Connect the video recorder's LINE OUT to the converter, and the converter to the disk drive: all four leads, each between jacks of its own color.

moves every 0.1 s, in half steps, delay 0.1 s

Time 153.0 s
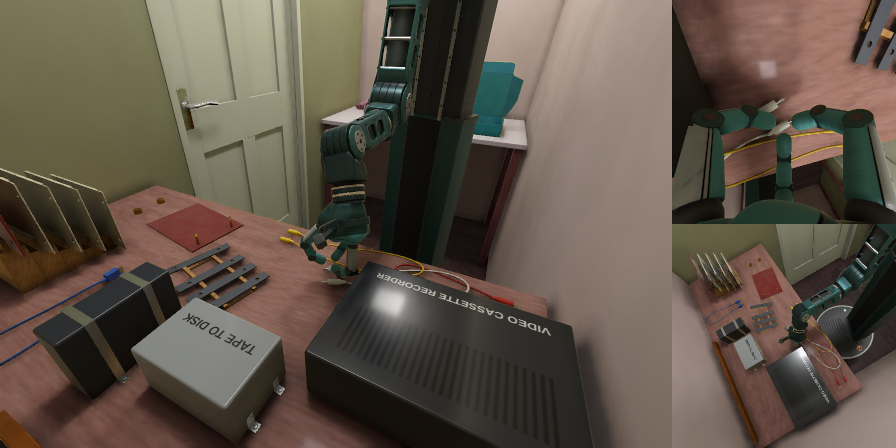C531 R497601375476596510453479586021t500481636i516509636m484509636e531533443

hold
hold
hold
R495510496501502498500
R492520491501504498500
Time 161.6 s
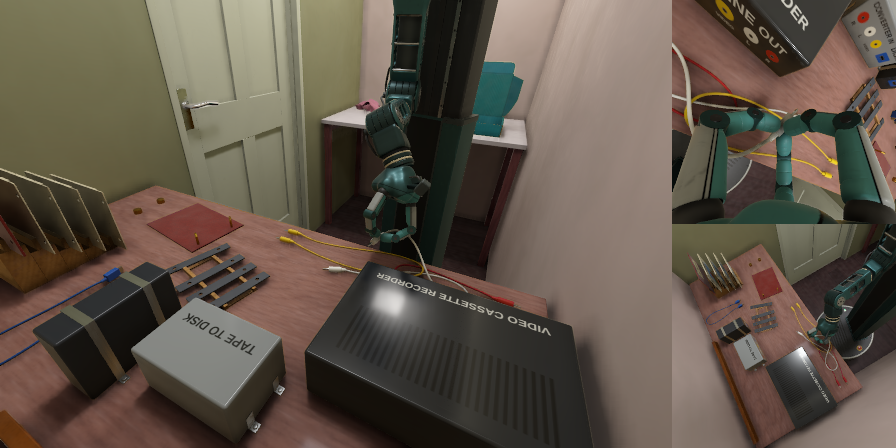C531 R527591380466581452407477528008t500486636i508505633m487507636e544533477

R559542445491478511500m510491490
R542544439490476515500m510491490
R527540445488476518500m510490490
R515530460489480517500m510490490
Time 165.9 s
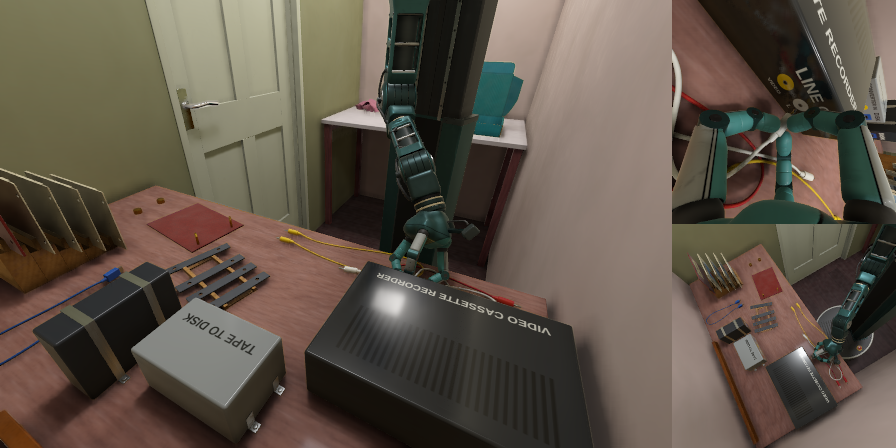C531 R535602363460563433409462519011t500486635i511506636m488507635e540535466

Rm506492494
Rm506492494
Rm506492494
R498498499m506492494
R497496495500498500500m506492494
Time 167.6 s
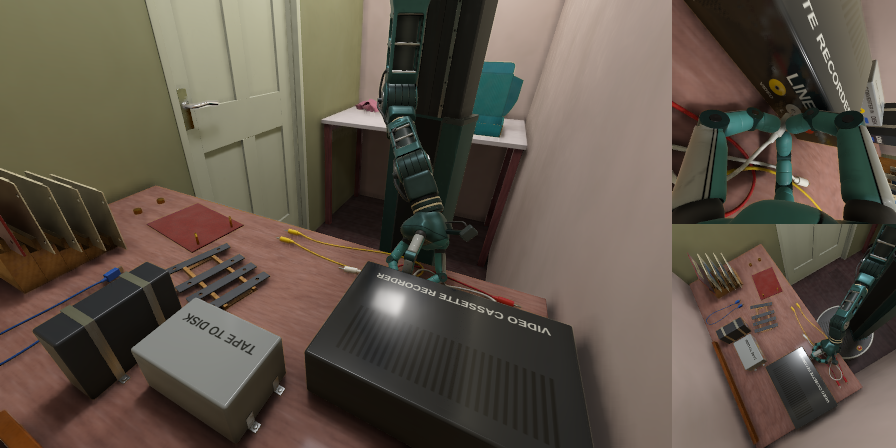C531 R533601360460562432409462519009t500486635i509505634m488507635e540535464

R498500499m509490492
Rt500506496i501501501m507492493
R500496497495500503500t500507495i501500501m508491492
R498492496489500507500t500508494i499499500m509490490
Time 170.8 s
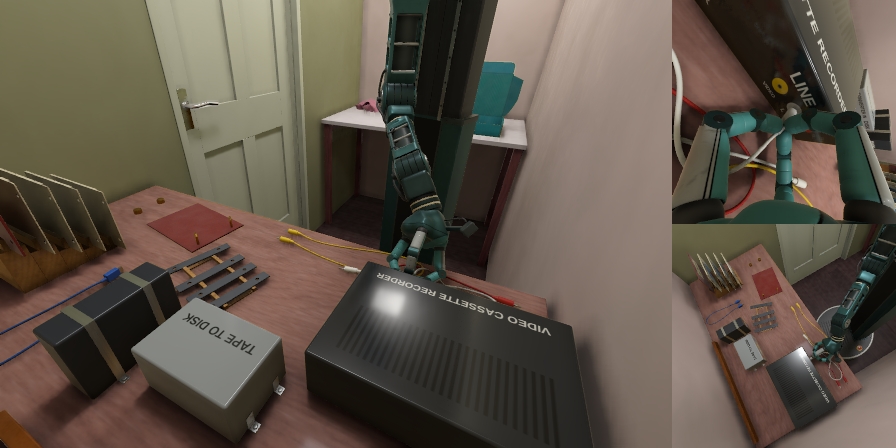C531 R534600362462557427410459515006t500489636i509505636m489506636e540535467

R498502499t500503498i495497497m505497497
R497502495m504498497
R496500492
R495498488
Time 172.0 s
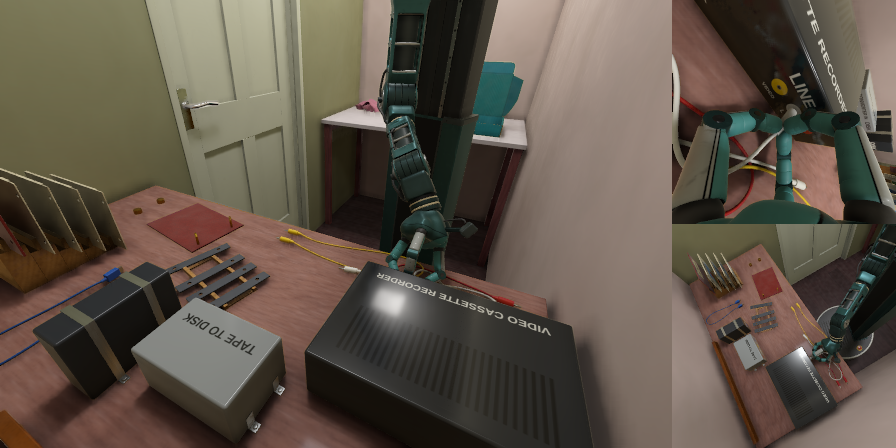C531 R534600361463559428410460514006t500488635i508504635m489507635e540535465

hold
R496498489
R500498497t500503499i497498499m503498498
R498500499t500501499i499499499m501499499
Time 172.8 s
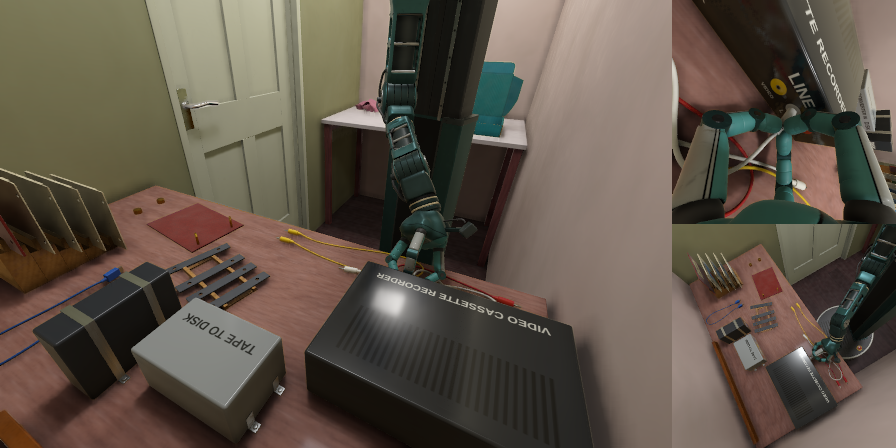C531 R533600361462558428410460515007t500487635i508505635m488507636e540535466

Rt500494501i508504501m495503501
Rm496502501
Ri505503501
hold
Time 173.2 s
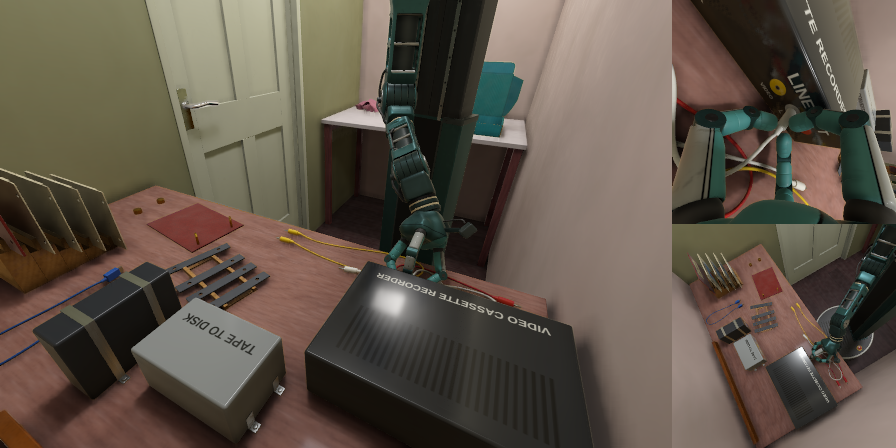C531 R533600361462558428410460515021t500481636i516509636m483510636e540535466

Rt500499500
R503496505
R508490512
R512482523
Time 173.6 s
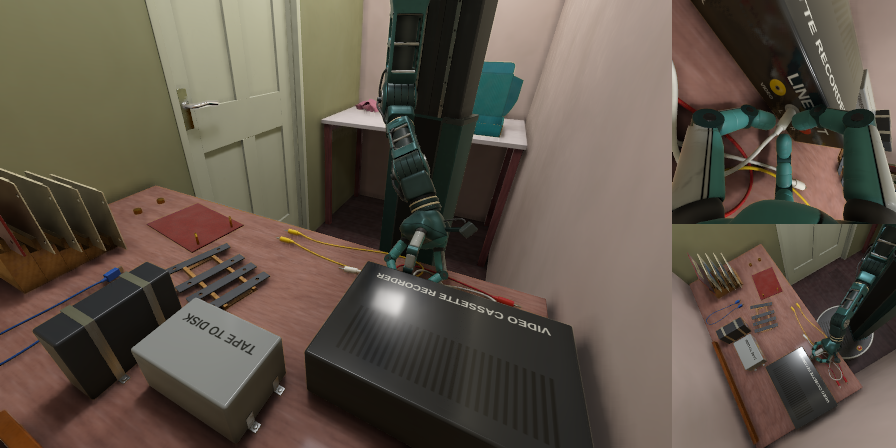C531 R534599362462558428410460515022t500480636i517510636m483510636e540535468

R517476532
R519470539
R521468541
R516476531
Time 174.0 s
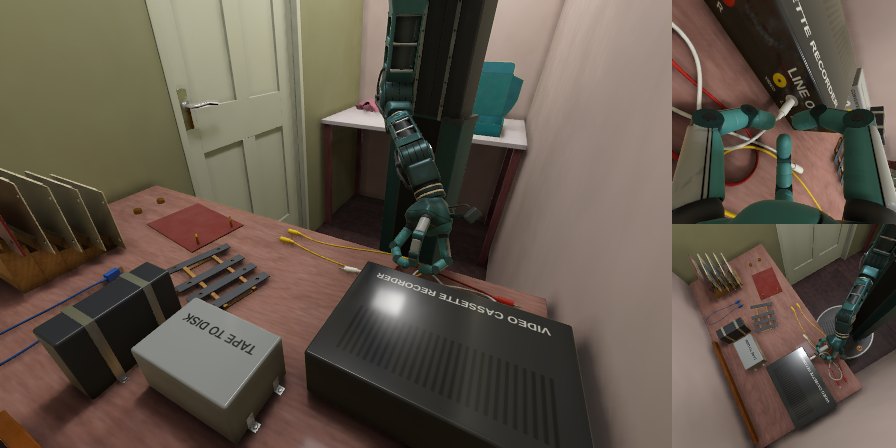C531 R538594369462558428410460515022t500480636i517510636m483510636e539533477

R510486519
R505492509
hold
R502498501
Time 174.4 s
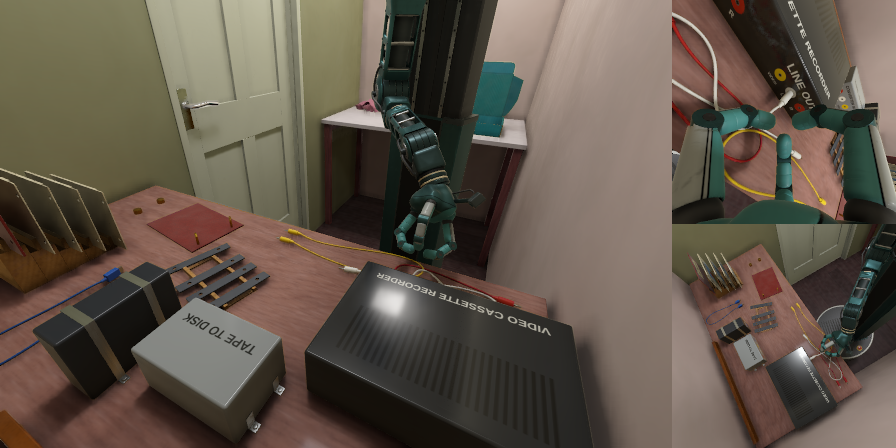C531 R540591373462558428410460515022t500480636i517510636m483510636e538533480

hold
hold
hold
R495508488t500501500i499500500m501499500
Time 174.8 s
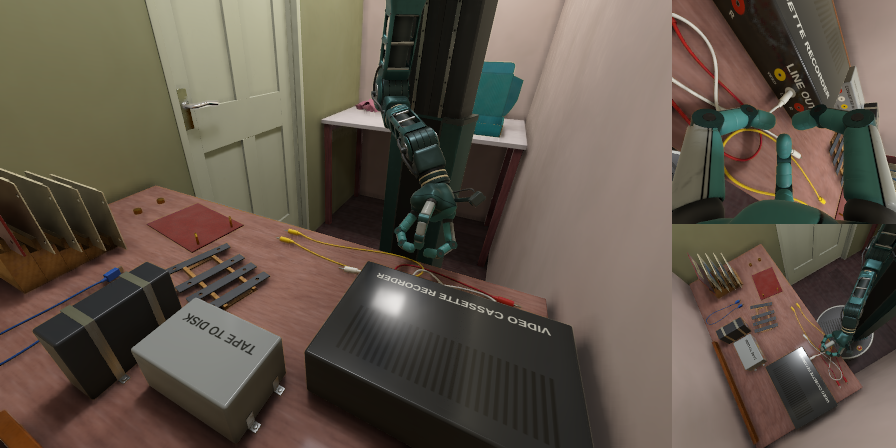C531 R540590373462558428410460515022t500480636i517510636m483510636e538532480

R488516474t500504498i496498498m505497497
R482522465t500501500i499500500m501499500
R482524465t500503499i496498498m504498498
R483526468t500500501i500500501m499500501
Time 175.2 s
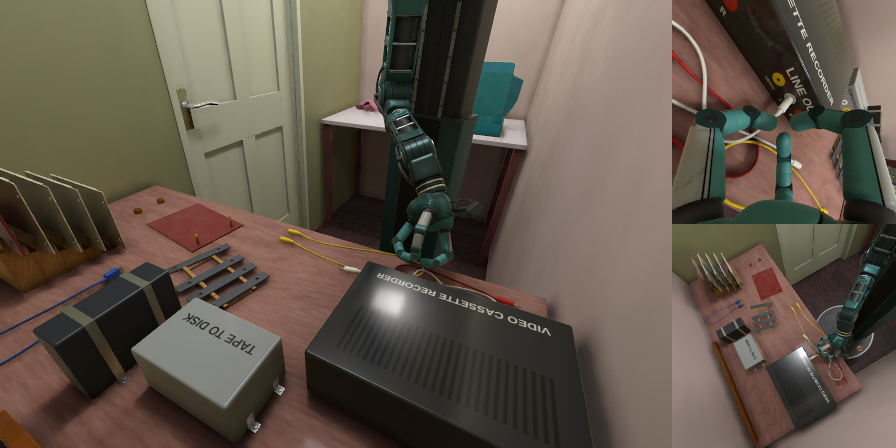C531 R536595365462557428410460515016t500483635i514508635m487508635e539534473

R485526474t500501499i498499499m502499499
R490522481t500500501i501501502m499501502
R493516489t500502501i499499501m501499501
R498508496t500504501i497498501m503498501
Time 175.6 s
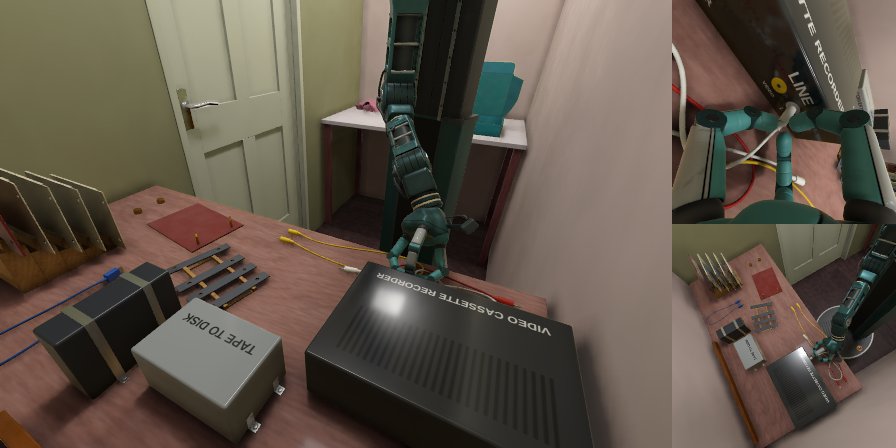C531 R534600362462557428410459515015t500484636i514508636m486508636e540535467

Rt500505500i496498500m504498500
R500500500t500502500i498499500m502499500
Rt500502498i497498497m504498497
Rt500504496i493496494m508496494
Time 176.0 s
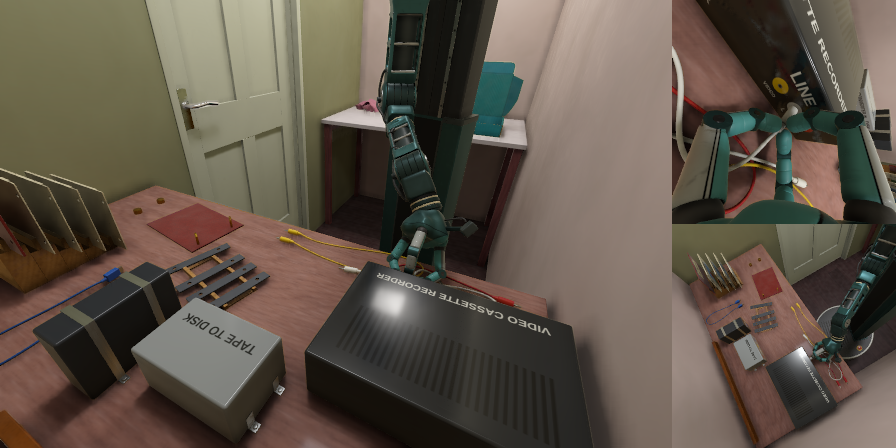C531 R534600362462558428410460515006t500488635i510505635m490506636e540535467

Rt500508494i489494492m511493491
Rt500504498i495497498m507496496
Rt500502500i501500502m504498498
hold
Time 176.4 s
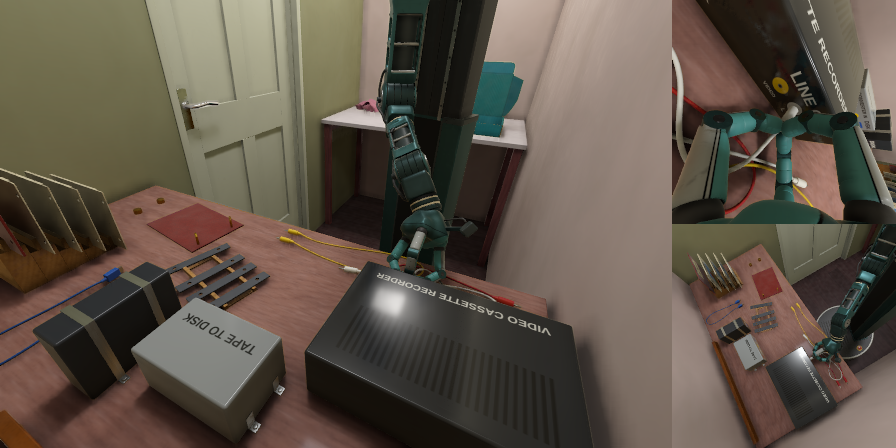C531 R534600362462558428410460515002t500489635i505503633m490506636e540535467

hold
R500500497m504498498
R498500496i501500501
R498500493
R495498491499500502500t500502499
R495498488
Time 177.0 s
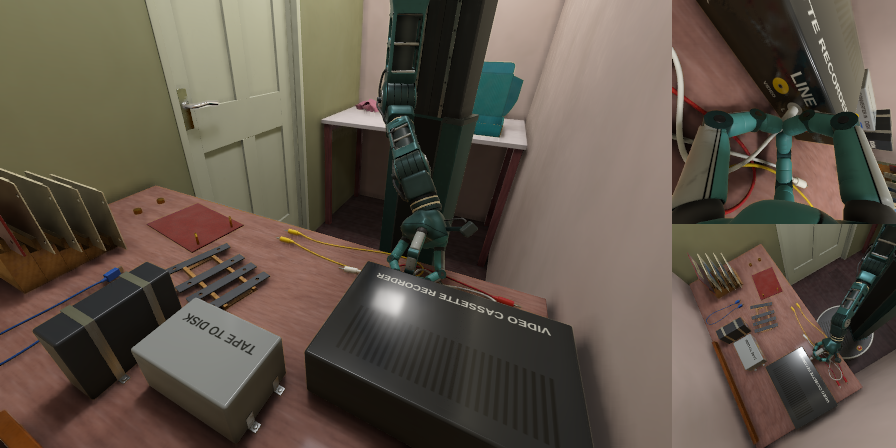C531 R534600361462558428410459515003t500489635i506504634m490506636e540535467

R494498485t500503499i499500499m505497497
R493496484
R490494481i498499499
R489494478t500504498m506497496
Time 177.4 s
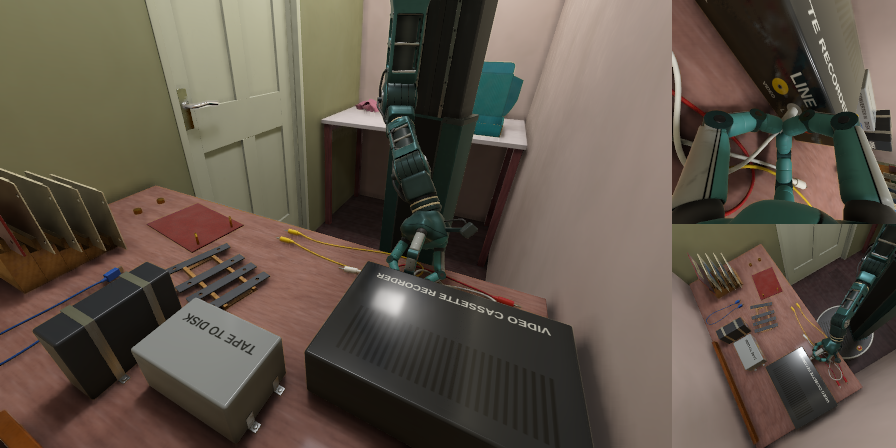C531 R534600361462558428410459515003t500489635i506503633m490506636e540535466

R491496477
R489494475i498499499m507496496
R487494471t500505498i497498499
Ri497498498m508495495
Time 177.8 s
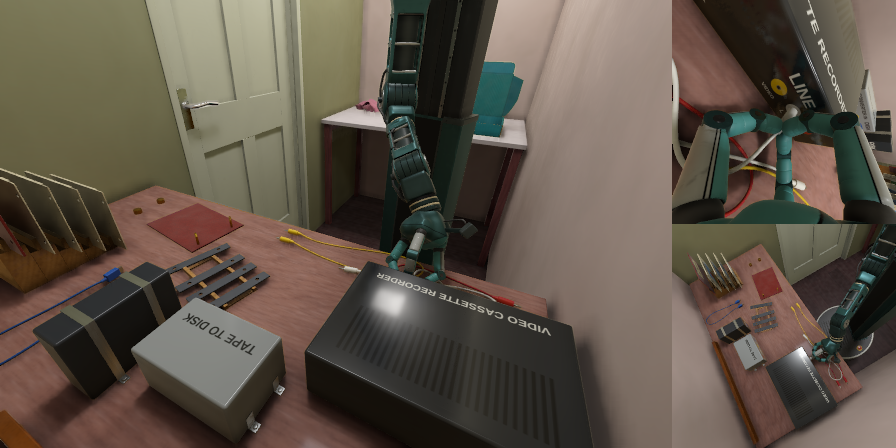C531 R534600361462558428410459514003t500489635i506503633m490506635e540535465

Rt500503499i500500501m505497498
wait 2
R496496486t500503500
R501498498
R502498501t500501500i503502502m502499499
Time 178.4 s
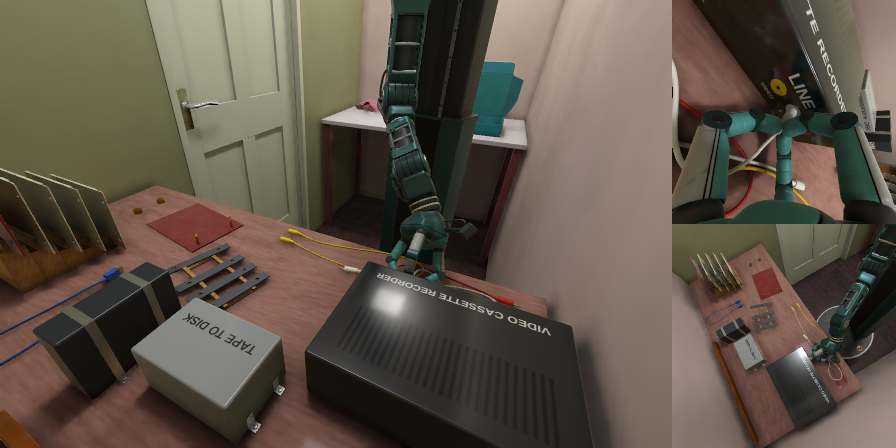C531 R534600361462557428410459515003t500489635i506503633m490506636e540535466

Rt500495500i507504502m497502500
Rt500492502i510506503m493504501
Rt500492501i509505503m493504501
R500502500
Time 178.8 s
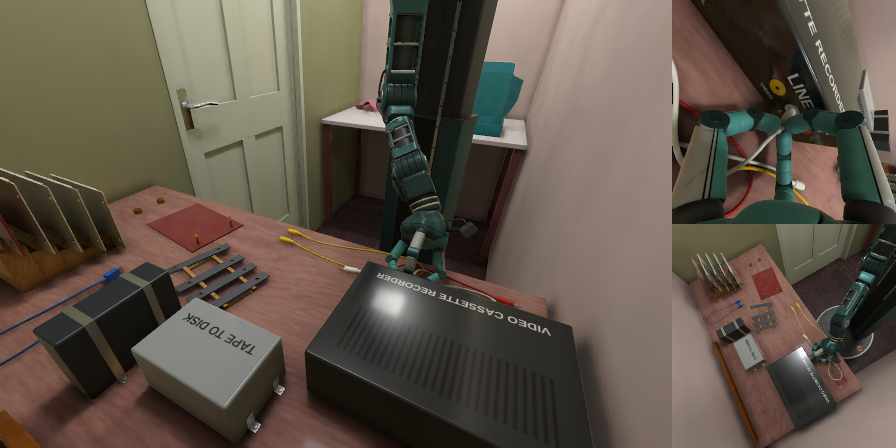C531 R534600361462557427410459515019t500482637i515508636m485509636e540535466

hold
Ri501501500
R500498500
R503494505
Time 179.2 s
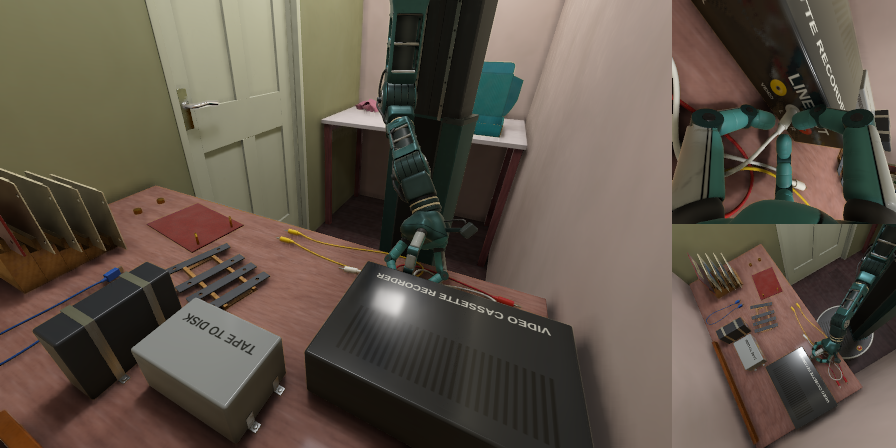C531 R534600361462557427410459515023t500480637i517510637m483510637e540535466

R507490514
R512484523
R517476532
R519470539
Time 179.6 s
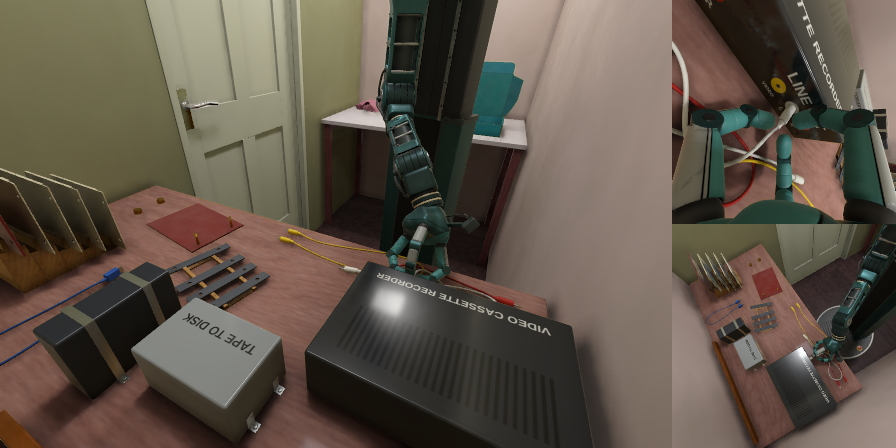C531 R536596365462557427410459515023t500480637i517510637m483510637e540534472

R521470541
R516476531
R510484519
R505492509
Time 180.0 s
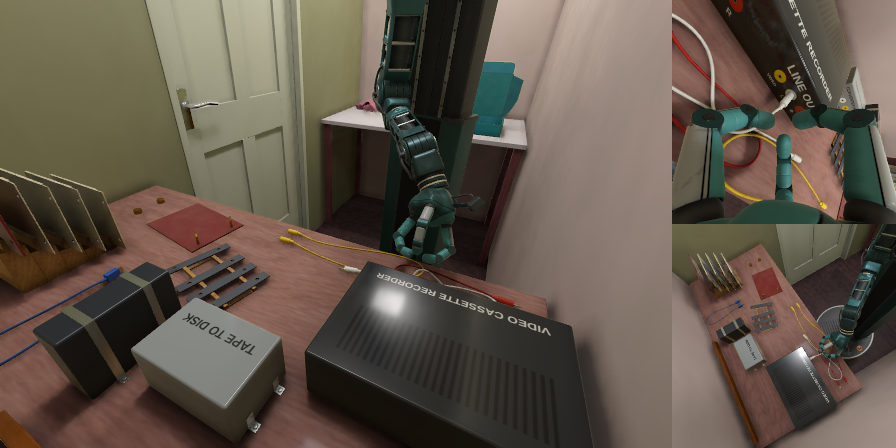C531 R540591372462557427410459515023t500480637i517510637m483510637e538533480

R505498504
R502498501
hold
hold
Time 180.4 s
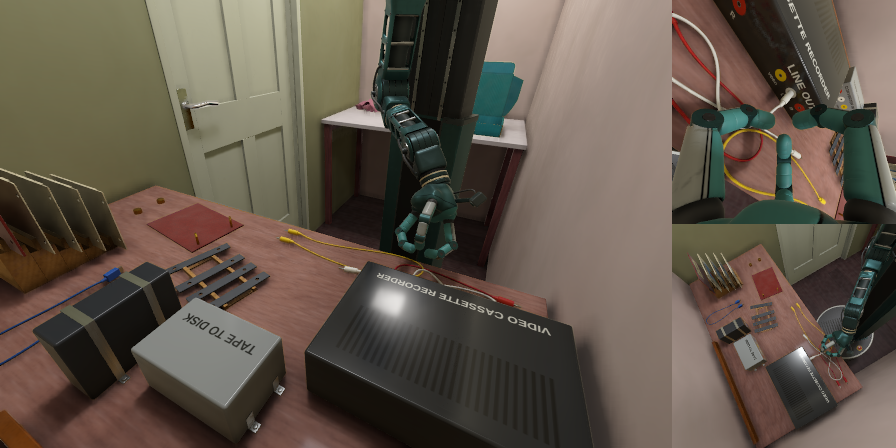C531 R540590373462557427410459515023t500480637i517510637m483510637e537532480

hold
R497496500501506498500
R493492502504512495500
R489486501504516493500
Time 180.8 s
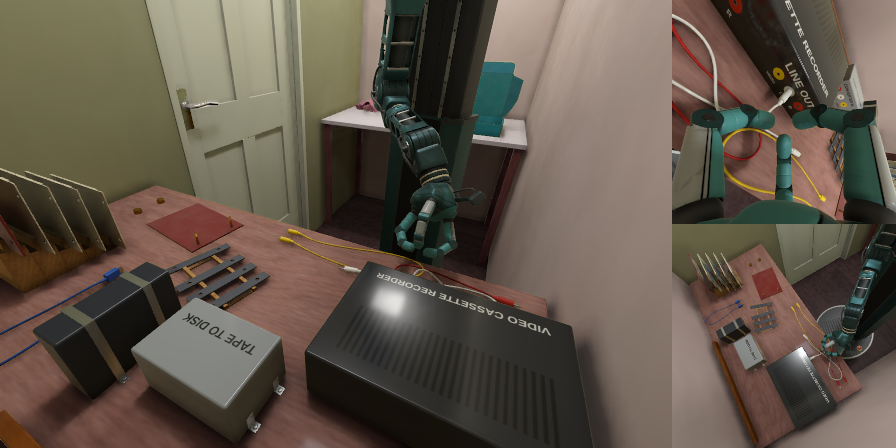C531 R539589373459559431410461520023t500480637i517510637m483510637e537532480

R483480502505522491500
R479476503506528489500
R476472504506532487500
R473472504506532487500
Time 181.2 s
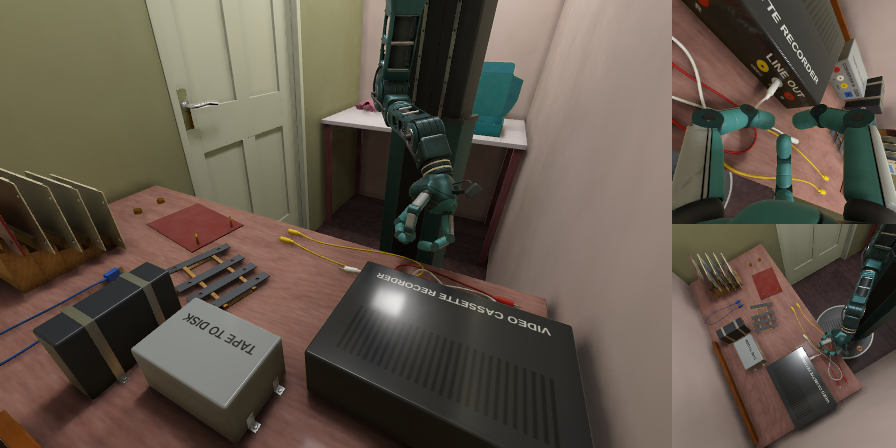C531 R535585374452565441412467535023t500480637i517510637m482510637e537533479

R472472506505534488500
R472472506506536489500
R472472506506534489500
R471472507506534489500
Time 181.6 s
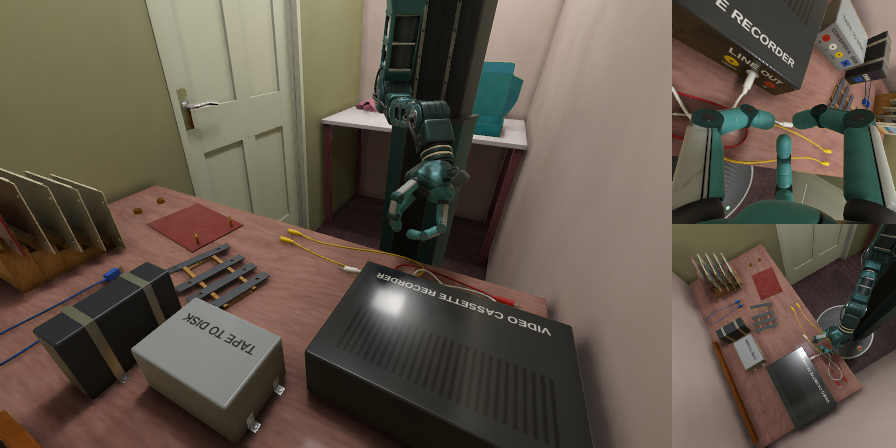C531 R528578376445573460423473558023t500480637i517510637m482510637e538533476

R471472507506536489500
R469472506506536489500
R469474506505536491500
R471474504505536491500
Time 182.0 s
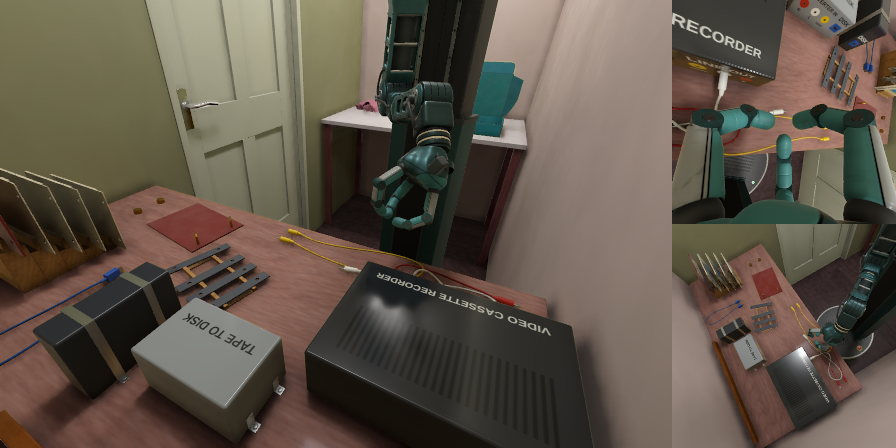C531 R521572378442579479439476576023t500480637i517510637m482510637e540534470

R472472506505534491500
R472472506505534491500
R473474504506536492500
R476474504506536492500
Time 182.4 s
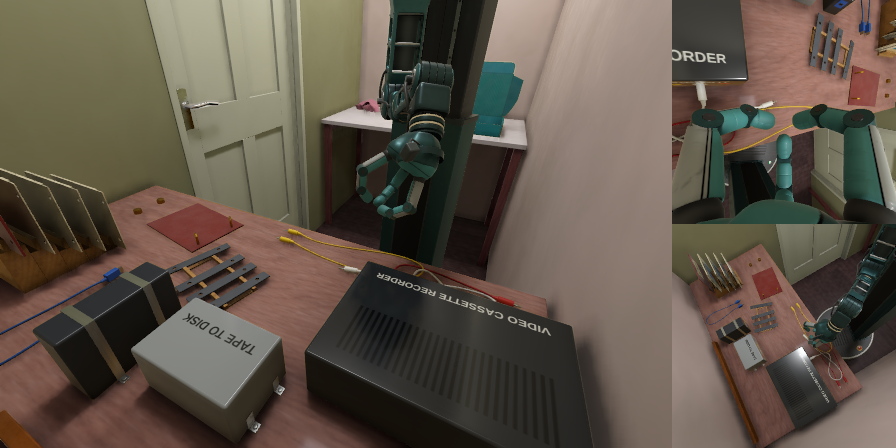C531 R515566380445583497460476588023t500480637i517510637m482510637e540535461

R478474505505534491500
R479478503505528491500
R483482502505524494500
R489486501503518497500
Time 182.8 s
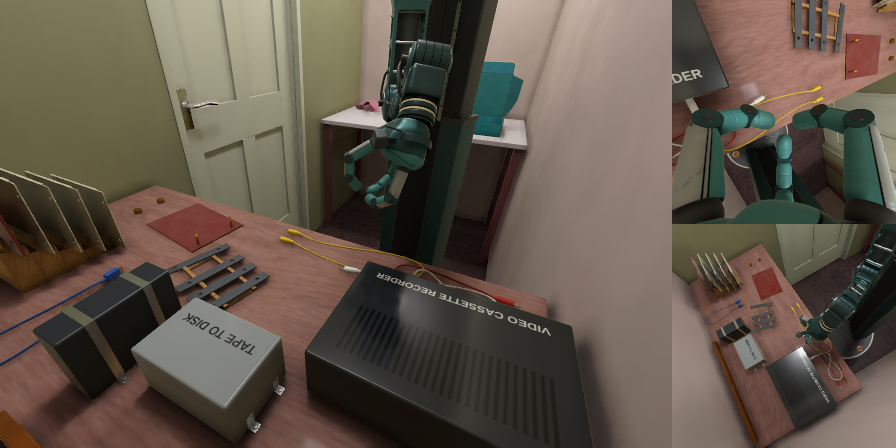C531 R511562381451586511477475594023t500480637i517510637m482510637e540534452

R493490502501512498500
R496494502501506498500
hold
hold
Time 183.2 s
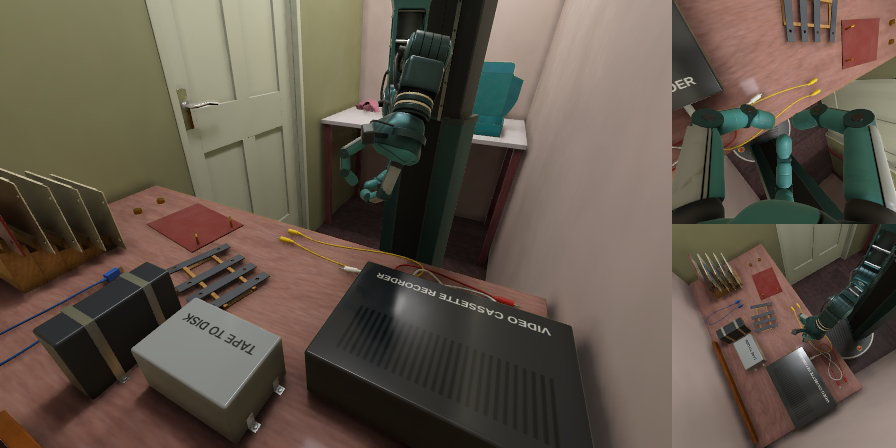C531 R510561381452587513481475595023t500480637i517510637m482510637e539534450

hold
R500504500
R500512500e500512500
R500524500e501526498
R500536500e501538498
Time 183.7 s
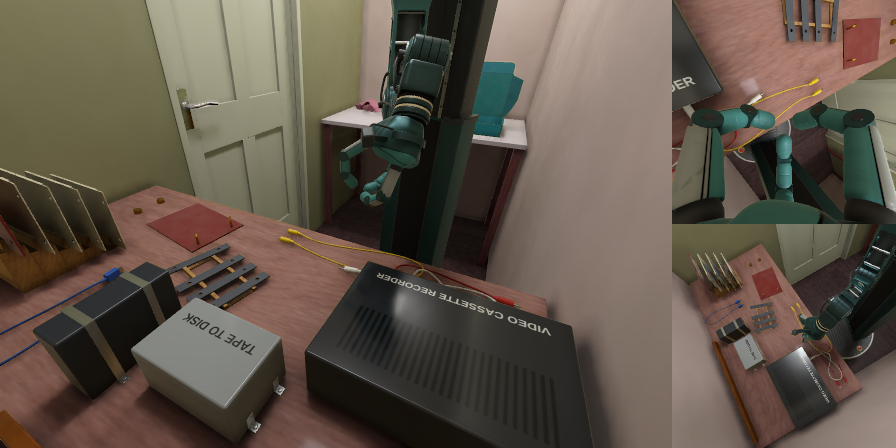C531 R510564381452587513481475595023t500480637i517510637m482510637e539537450

R500544500e500542500
R500554500e500544503
R500552500e500542503
R500544500e500540500
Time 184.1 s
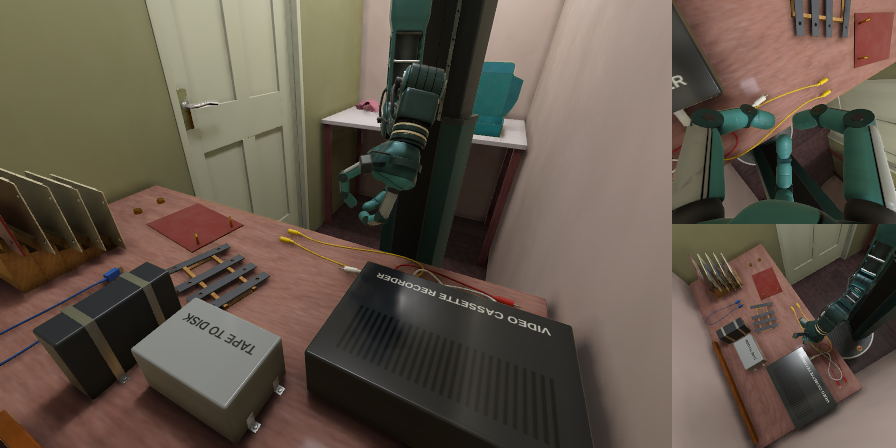C531 R510576381452587513481475595023t500480637i517510637m482510637e539546451

R500540500e500540500
R500536500e501540498
R500538500e501540498
R500540500e500540500
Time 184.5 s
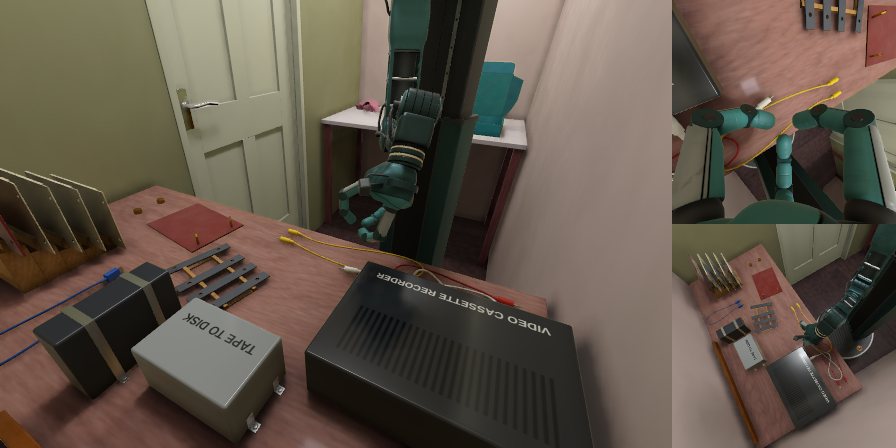C531 R510585381452587513481475595023t500480637i517510637m482510637e539555451

R500540500e500540500
R500540500e500540500
R500538500e500540497
R500538500e500540497
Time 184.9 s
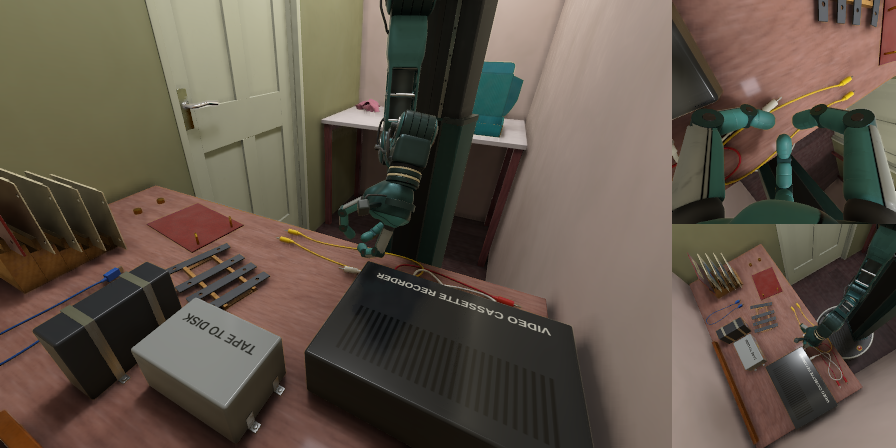C531 R510594381452587513481475595023t500480637i517510637m482510637e539564451

R500540500e500540500
R500538500e501540498
R500530500e499540494
R500516500e499528494
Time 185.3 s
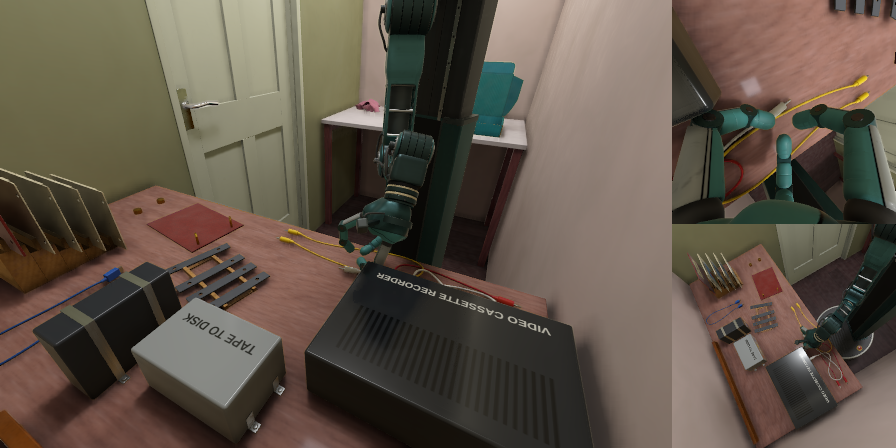C531 R510601381452587513481475595023t500480637i517510637m482510637e539573450

hold
hold
hold
hold
